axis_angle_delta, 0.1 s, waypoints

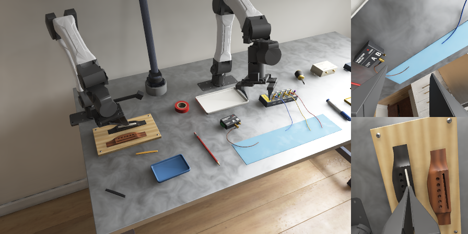R 209 -189 41, 0 20 -98, 100 2 0, 2. L 349 299 124, 38 -3 -93, 69 67 27, 75. Camera 903 -265 699, -68 27 -68, 38 93 0

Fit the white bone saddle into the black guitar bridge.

right position: 0.0 0.0 -0.1; rotation: 0.85 -0.09 0.51 0.4; gripper: 0.0
